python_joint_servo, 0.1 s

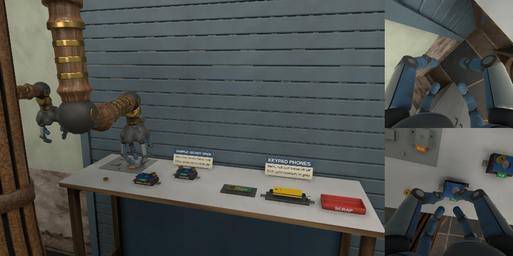R joints -51 -8 19 101 2 -81 135, 475 -15 120, 18 10 -98, -20 -97 -14, 39, tips 0 -29 178, 30 0 179, 0 30 179, -29 0 178. L joints -9 -33 32 118 2 -66 98, 347 533 169, 30 34 -89, 43 -88 -19, 80, tips 0 50 179, 50 0 179, 0 -49 179, -50 0 178. Torso joints 705. Base. Camera -328 -1056 571, 73 65 -23, 66 -75 0
right.servo_j([-0.896, -0.142, 0.328, 1.763, 0.035, -1.421, 2.361])
right.gripper.move(0.039)
right.move_thumb(0.000, -0.029, 0.178)
right.move_index(0.030, 0.000, 0.179)
right.move_middle(0.000, 0.030, 0.179)
right.move_ring(-0.029, 0.000, 0.178)
left.servo_j([-0.160, -0.571, 0.553, 2.056, 0.042, -1.152, 1.715])
left.gripper.move(0.080)
left.move_thumb(0.000, 0.050, 0.179)
left.move_index(0.050, 0.000, 0.179)
left.move_middle(0.000, -0.049, 0.179)
left.move_ring(-0.050, 0.000, 0.178)
torso.move(0.705)
base.move(0.000, 0.000, 0.000)

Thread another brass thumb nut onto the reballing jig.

right.servo_j([-0.897, -0.246, 0.241, 1.846, 0.070, -1.278, 2.366])
right.move_thumb(0.000, -0.030, 0.178)
right.move_middle(0.000, 0.030, 0.178)
left.servo_j([-0.162, -0.568, 0.553, 2.055, 0.040, -1.155, 1.714])
left.move_index(0.051, 0.000, 0.179)
left.move_middle(0.000, -0.050, 0.179)
left.move_ring(-0.049, 0.000, 0.179)
